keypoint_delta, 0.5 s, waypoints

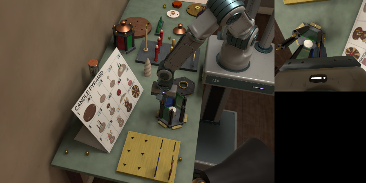R 117 1047 827, 0 100 0, -97 0 24, 2. Base. Camera 1145, 0 76 65, 100 0 0

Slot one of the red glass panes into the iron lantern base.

R501501501515499495484499503 B500500500
